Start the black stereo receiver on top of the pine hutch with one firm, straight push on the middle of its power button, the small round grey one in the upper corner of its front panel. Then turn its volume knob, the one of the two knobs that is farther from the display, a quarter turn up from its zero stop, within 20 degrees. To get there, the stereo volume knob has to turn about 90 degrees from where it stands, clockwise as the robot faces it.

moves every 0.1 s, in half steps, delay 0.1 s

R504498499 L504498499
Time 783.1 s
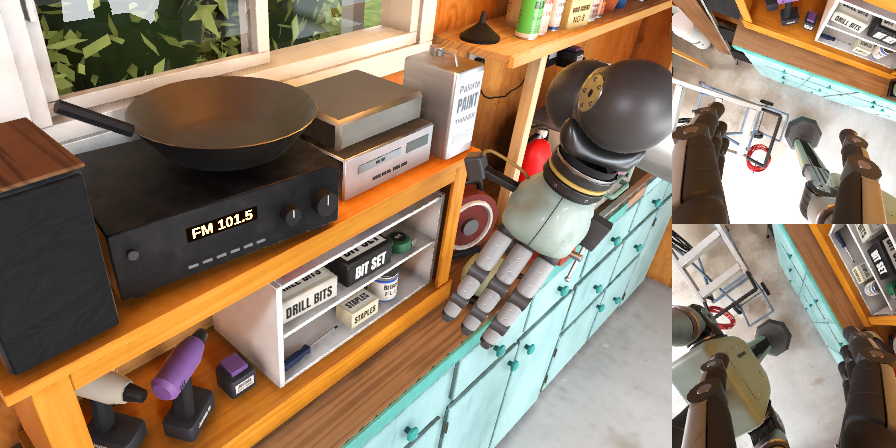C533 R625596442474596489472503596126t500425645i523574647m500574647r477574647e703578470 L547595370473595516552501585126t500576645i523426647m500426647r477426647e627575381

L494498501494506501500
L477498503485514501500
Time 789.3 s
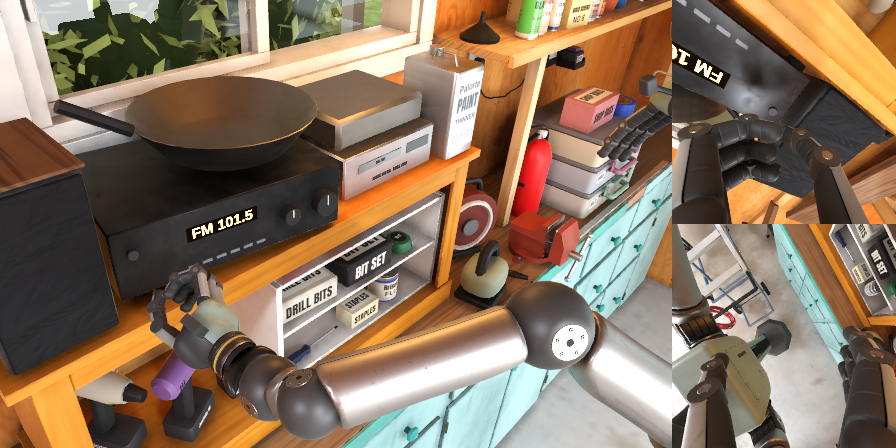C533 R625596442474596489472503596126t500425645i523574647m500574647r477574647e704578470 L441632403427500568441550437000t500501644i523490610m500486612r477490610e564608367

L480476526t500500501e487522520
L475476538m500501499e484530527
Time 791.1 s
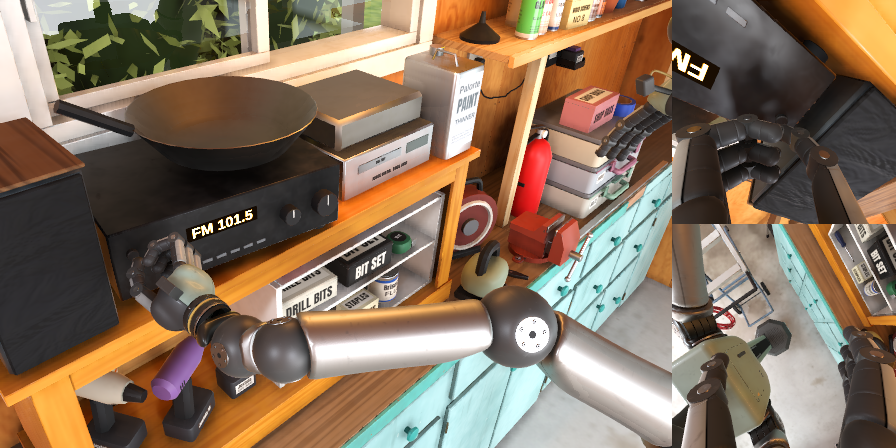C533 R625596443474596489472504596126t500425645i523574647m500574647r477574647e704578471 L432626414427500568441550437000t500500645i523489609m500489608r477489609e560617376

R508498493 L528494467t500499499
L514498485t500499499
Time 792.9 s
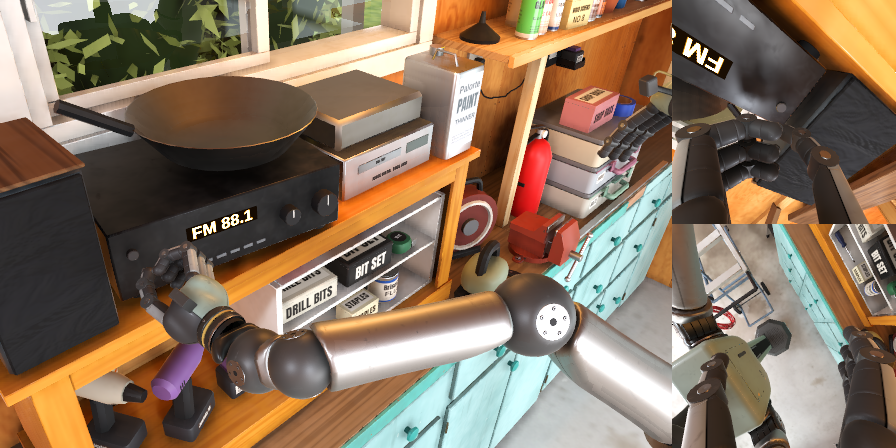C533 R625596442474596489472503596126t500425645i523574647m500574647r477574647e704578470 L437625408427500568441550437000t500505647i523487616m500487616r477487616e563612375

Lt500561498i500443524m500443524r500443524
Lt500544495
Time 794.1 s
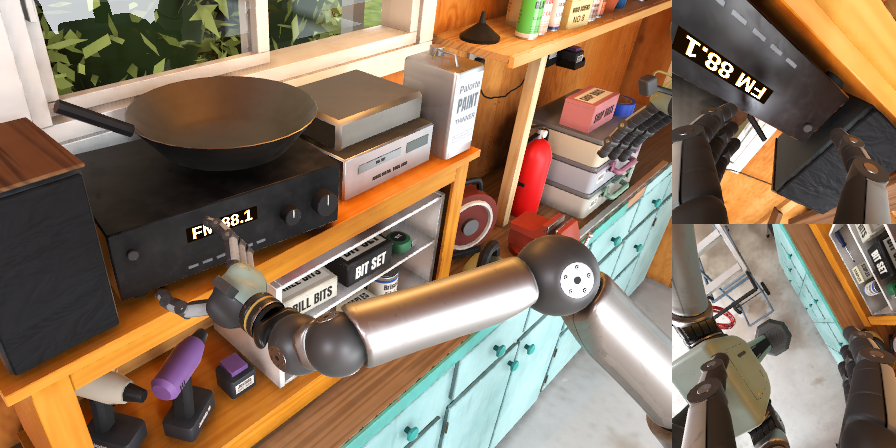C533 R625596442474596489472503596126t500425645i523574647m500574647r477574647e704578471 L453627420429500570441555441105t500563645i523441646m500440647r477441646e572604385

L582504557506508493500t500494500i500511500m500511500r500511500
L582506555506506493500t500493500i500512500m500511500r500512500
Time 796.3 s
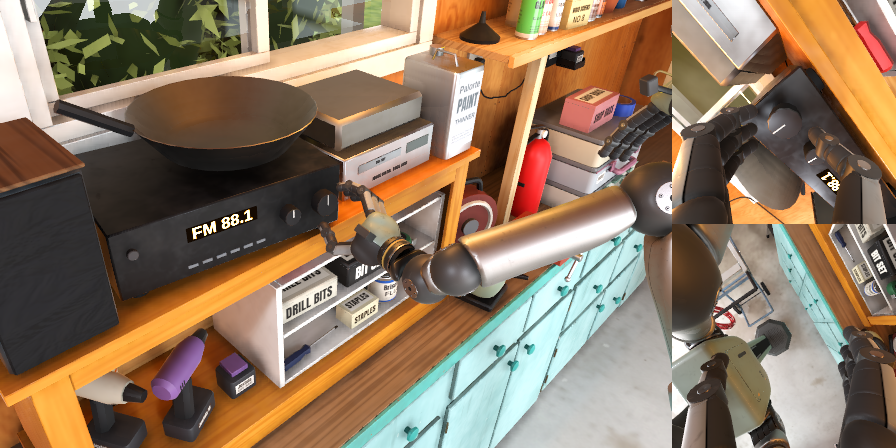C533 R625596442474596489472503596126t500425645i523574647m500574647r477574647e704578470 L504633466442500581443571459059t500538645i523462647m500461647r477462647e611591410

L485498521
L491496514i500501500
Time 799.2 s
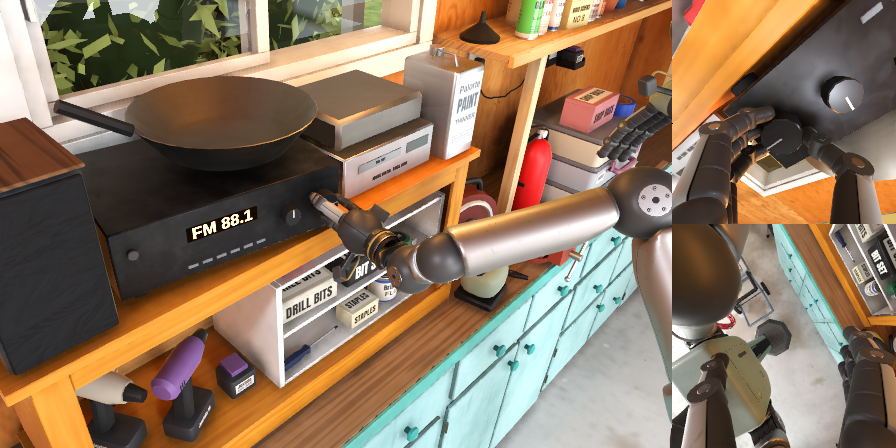C533 R625596442474596489472503596126t500425645i523574647m500574647r477574647e704578470 L499632471442500581442430458041t500528644i523481645m500469647r477479645e610594413

hold
hold
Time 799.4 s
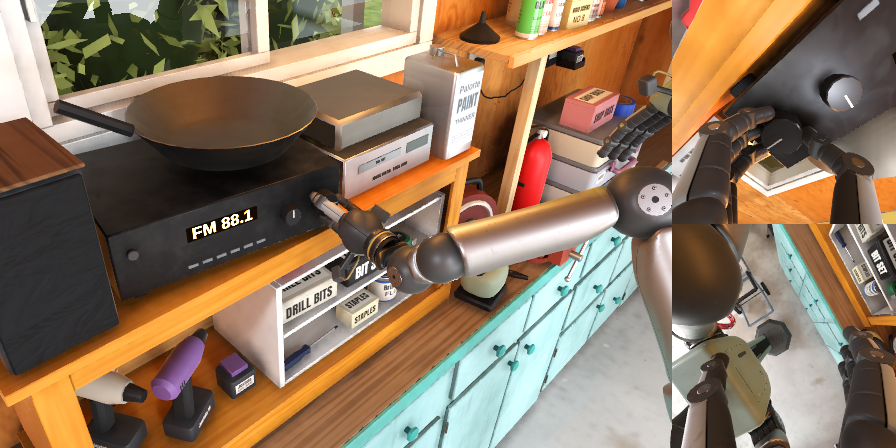C533 R625596442474596489472503596126t500425645i523574647m500574647r477574647e704578470 L499632471442500581443429459041t500528644i523481645m500469647r477479645e609594413

Lt500481494i500504499m500516496r500506498
Lt500495499i500501500m500505500r500502500
Lt500501500i500499500m500499500r500499500
L508500502
Li500499500m500499500r500499500
Lt500500499i500498500m500499500r500498500
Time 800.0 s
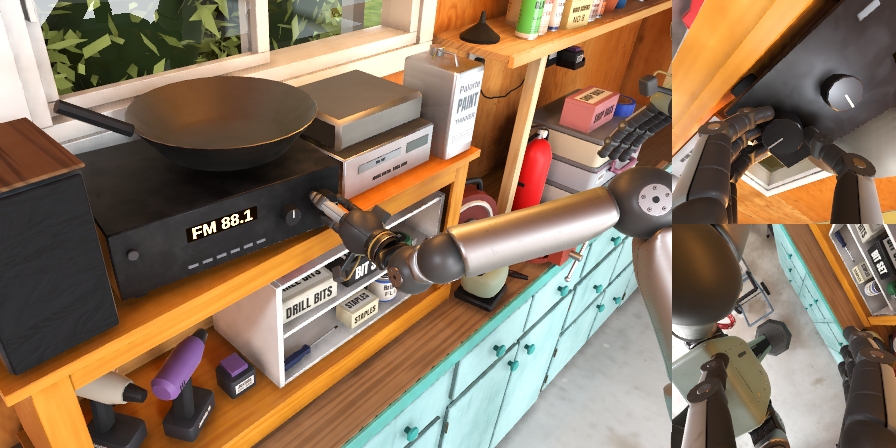C533 R625596442474596489472503596126t500425645i523574647m500574647r477574647e704578470 L500633471442500581443429459045t500531645i523480645m500468647r477478646e609595414

Lt500502500i500496500m500497500r500496500
Lt500505500i500490501m500495500r500491501
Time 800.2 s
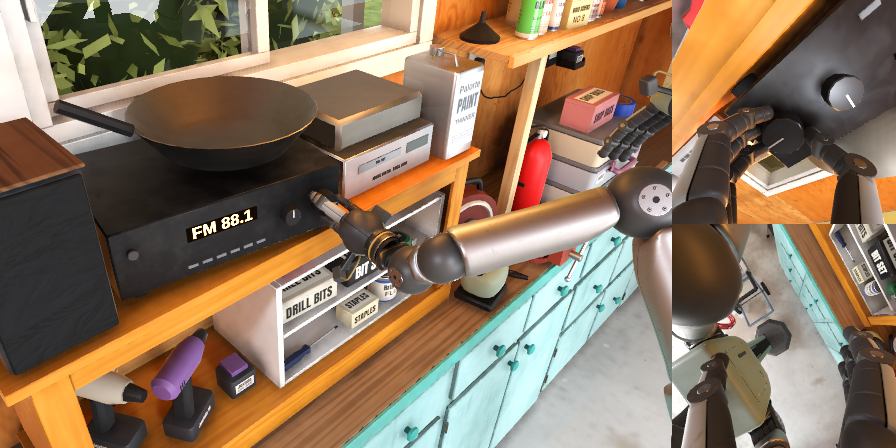C533 R625596442474596489472503596126t500425645i523574647m500574647r477574647e704578470 L500633471442500581443429458047t500532644i523479645m500467647r477477646e609595414

L506498499t500505500i500489501m500497499r500491500
Lt500505501m500499500r500493501
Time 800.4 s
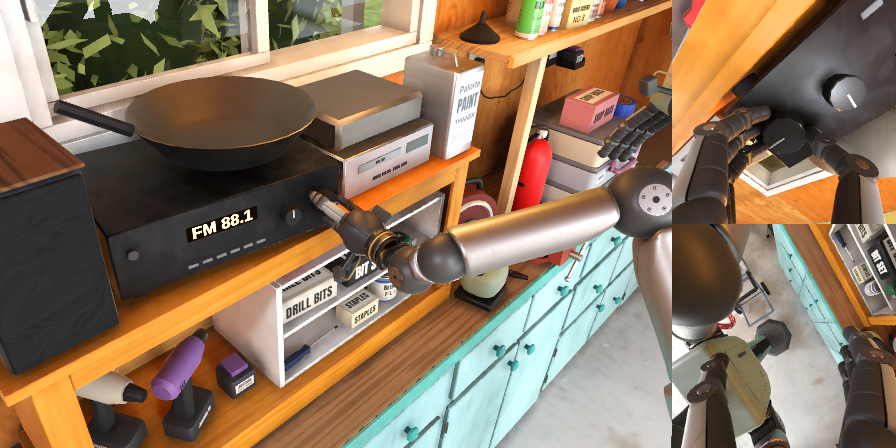C533 R625596442474596489472503596126t500425645i523574647m500574647r477574647e704578470 L500633471442500581443429459052t500534644i523474645m500465647r477472646e609595414

Lt500502500i500494501m500502499r500496500
Lt500500501m500502500
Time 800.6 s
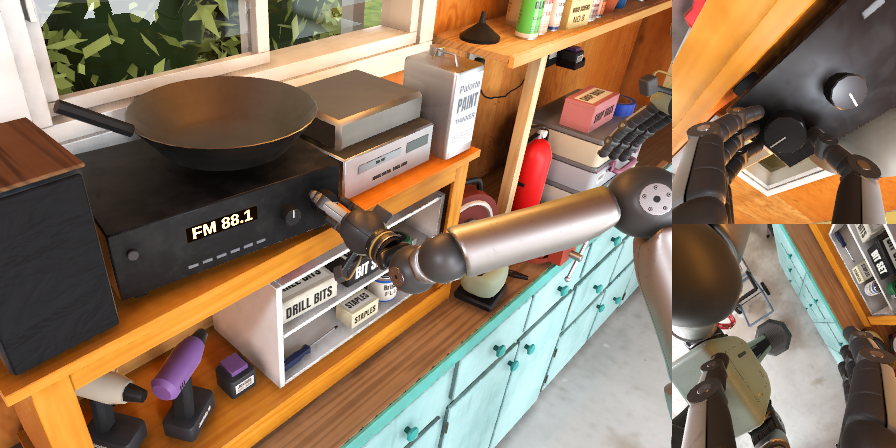C533 R625596442474596489472503596126t500425645i523574647m500574647r477574647e704578470 L500633471442500581443429459055t500537645i523469646m500464647r477468646e610595414

L503498495t500501500i500496501m500499500r500496500
L509498488t500505500i500493500m500495500r500493500
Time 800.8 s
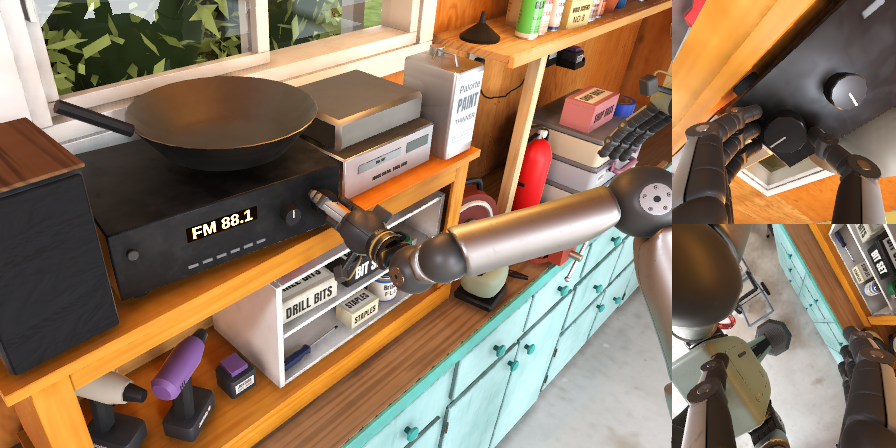C533 R625596442474596489472503596126t500425645i523574647m500574647r477574647e704578470 L500633471442500581443429459054t500537645i523467646m500465646r477467646e610595414

L517498477t500502500i500497500m500498500r500497500
L530496464t500504500i500495500m500496500r500495500e507482479
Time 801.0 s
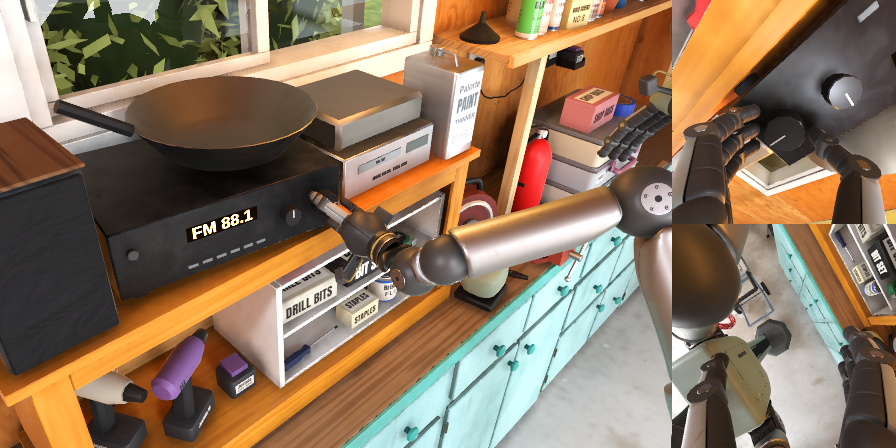C533 R625596442474596489472503596126t500425645i523574647m500574647r477574647e704578470 L501633470441500581443429458058t500539645i523463646m500463647r477463646e610594413

L540496449t500506500i500494500m500494500r500494500e510478474
L546496440t500510500i500491500m500491500r500490500e511480478
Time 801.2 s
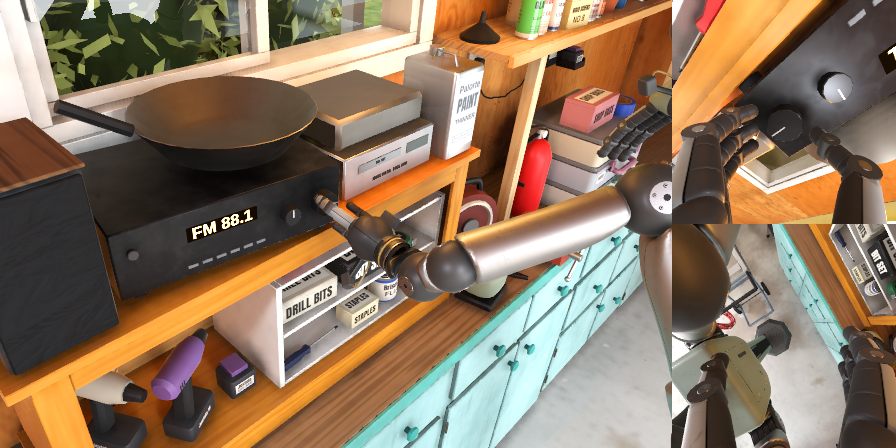C533 R625596443474596489472504596126t500425645i523574647m500574647r477574647e704578470 L504633465441500581443429458060t500540645i523462647m500462647r477462646e611592411

L549498435t500512500i500489500m500489500r500489500e511482478
L547498435t500513500i500488500m500488500r500488500e506480473
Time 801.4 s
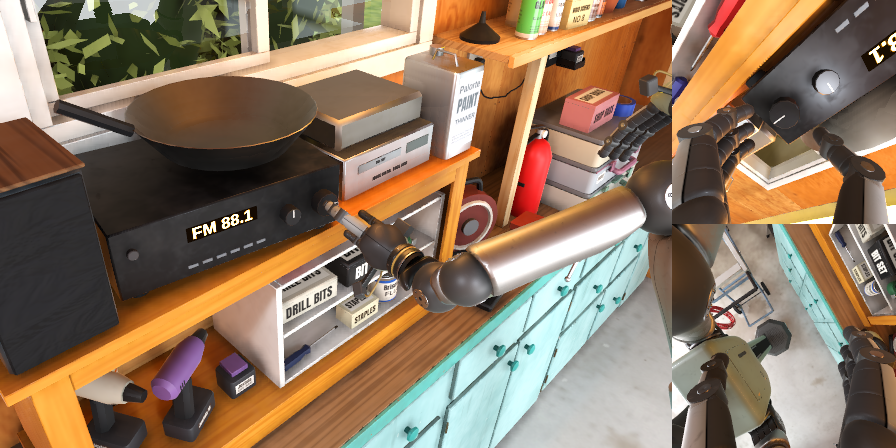C533 R625596442474596489472503596126t500425645i523574647m500574647r477574647e704578470 L509633458441500581443429458071t500545645i523456647m500456647r477456646e613590409

L544498440t500513500i500488500m500488500r500488500e501474459
L538498449i500491500m500491500e499474457
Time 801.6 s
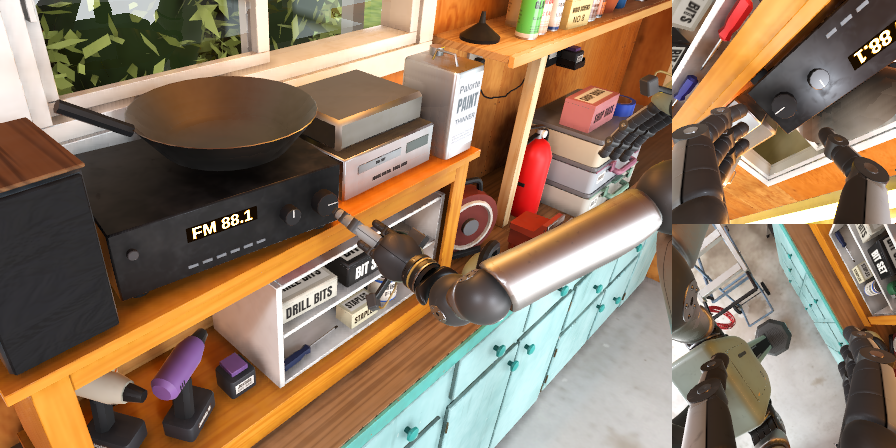C533 R625596442474596489472503596126t500425645i523574647m500574647r477574647e704578470 L514633451441500581443429458085t500552645i523449647m500449647r477449646e614588406

L532498458e499482467
L525498469e498488479
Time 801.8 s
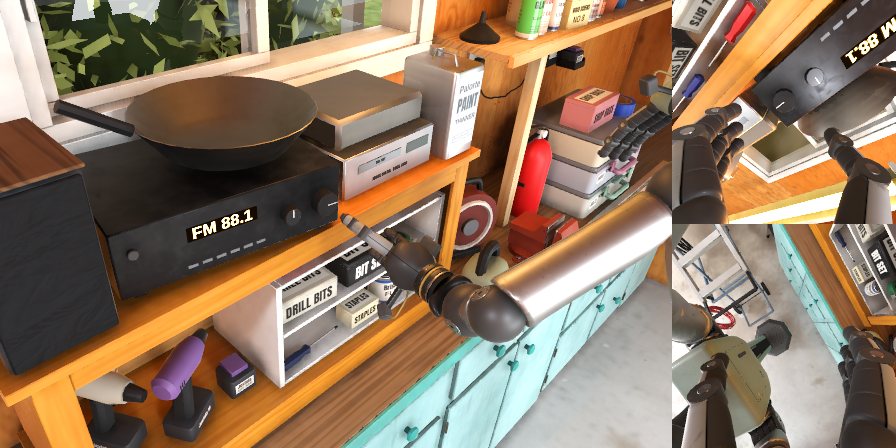C533 R625596442474596489472504596126t500425645i523574647m500574647r477574647e704578470 L517633447441500581443429458095t500557645i523444647m500444647r477444647e615585401

L517498479
L510500490
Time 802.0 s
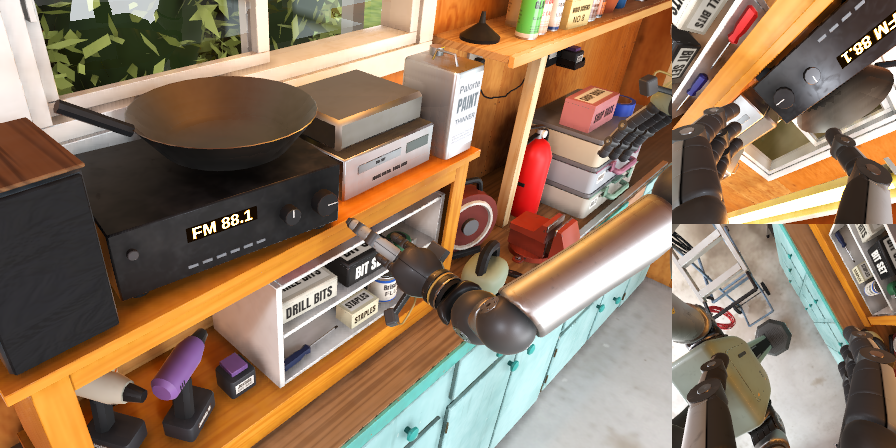C533 R625596442474596489472503596126t500425645i523574647m500574647r477574647e703578470 L520632444441500581443429458098t500559645i523443647m500443647r477443646e615583398

hold
hold
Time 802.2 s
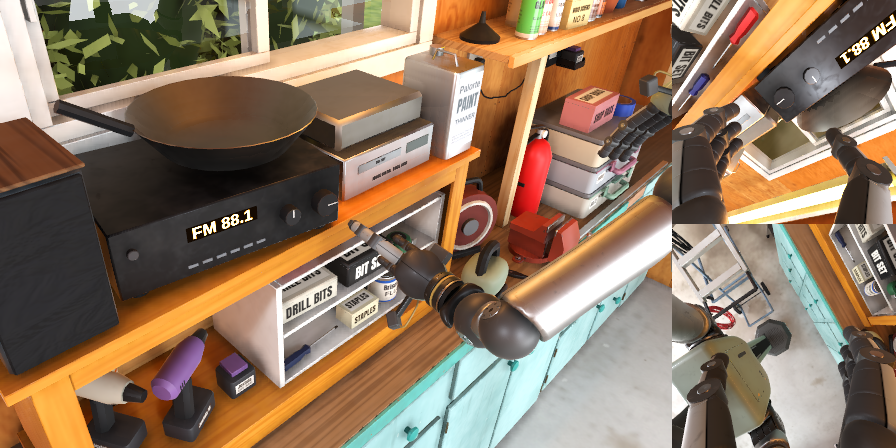C533 R625596442474596489471503596126t500425645i523574647m500574647r477574647e703578470 L521633442441500581443429458099t500559645i523442647m500442647r477443646e615583397

hold
hold
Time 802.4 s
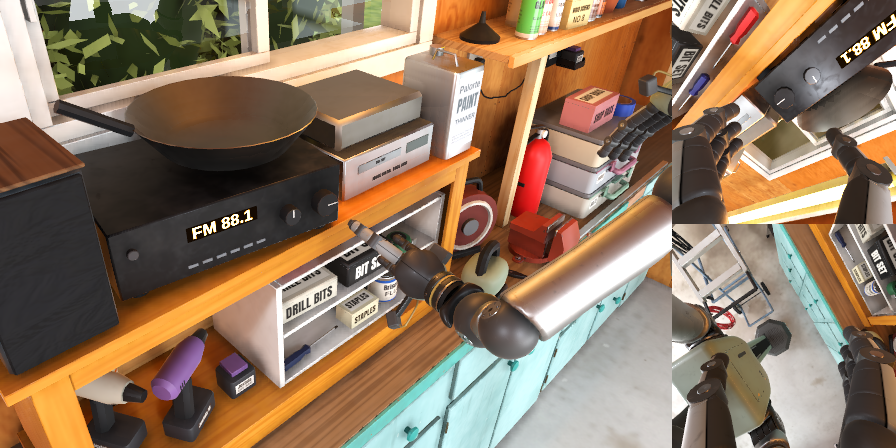C533 R625596442474596489472503596126t500425645i523574647m500574647r477574647e703578470 L521633443441500581443429458099t500559645i523442647m500442647r477443646e615583397

hold
L500498498
L498500498
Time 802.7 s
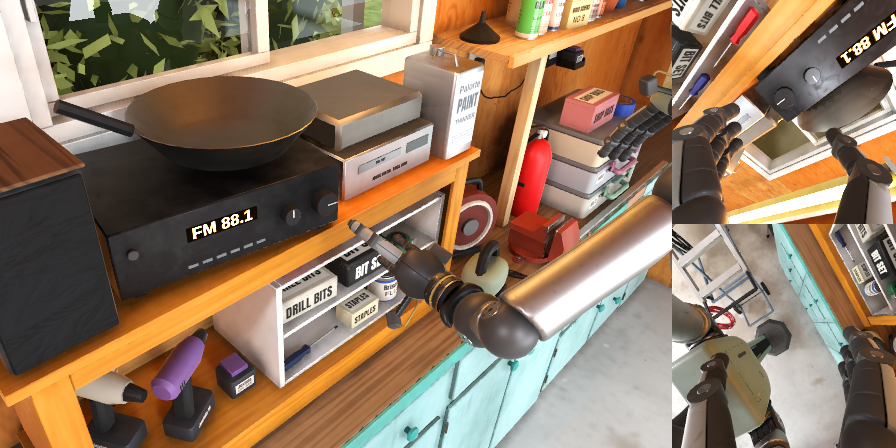C533 R625596442474596489472503596126t500425645i523574647m500574647r477574647e703578470 L521633443442500581443429458099t500559645i523442647m500442647r477443646e615583397

L500502498
hold
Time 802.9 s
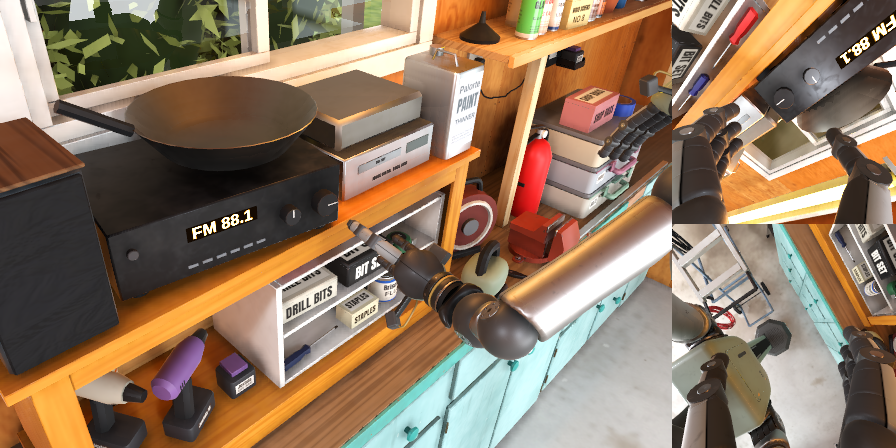C533 R625596442474596489472503596126t500425645i523574647m500574647r477574647e704578470 L520633443442500581443429458099t500559645i523442647m500442647r477443646e614583397

hold
hold
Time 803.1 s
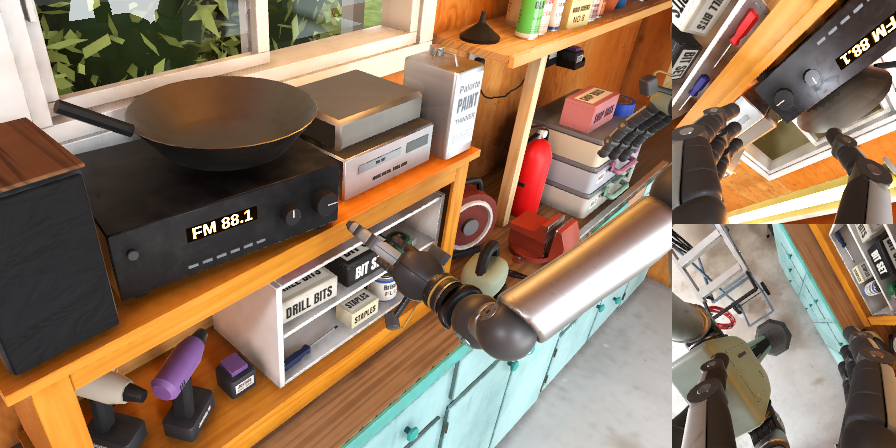C533 R625596442474596489472503596126t500425645i523574647m500574647r477574647e703578470 L520633442442500581443429458099t500559645i523442647m500442647r477443646e614583397

hold
hold
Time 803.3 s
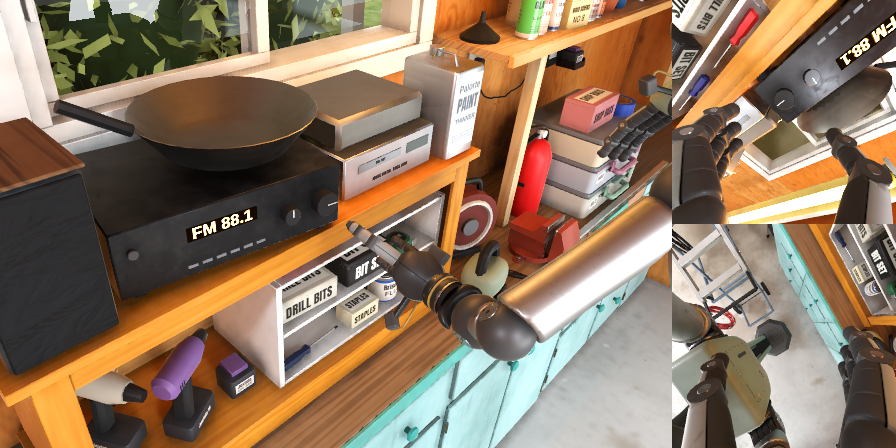C533 R625596442474596489472503596126t500425645i523574647m500574647r477574647e703578470 L520633443442500581443429458099t500559645i523442647m500442647r477443646e614583397

hold
hold
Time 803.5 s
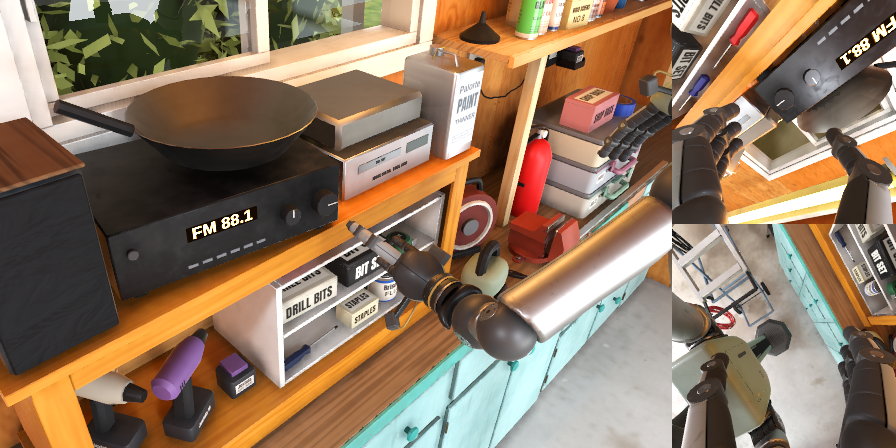C533 R625596442474596489472503596126t500425645i523574647m500574647r477574647e703578470 L520633442442500581443429458099t500559645i523442647m500442647r477443646e614583397

hold
hold
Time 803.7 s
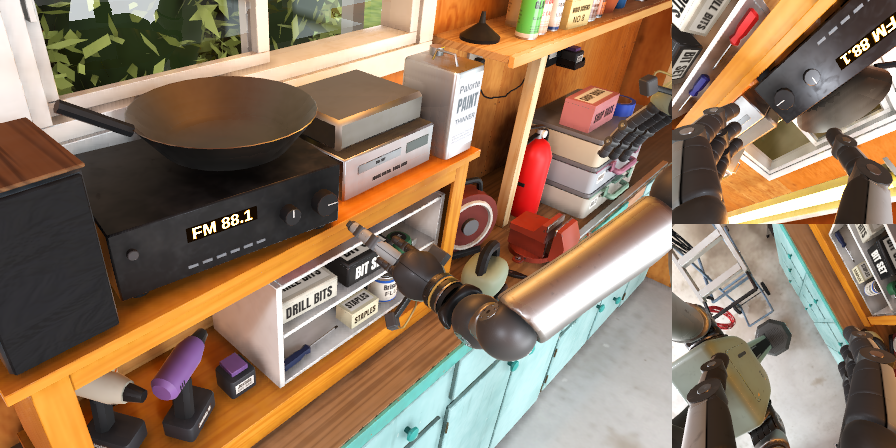C533 R625596442474596489472503596126t500425645i523574647m500574647r477574647e704578470 L520633442442500581443429458099t500559645i523442647m500442647r477443646e614583397

done
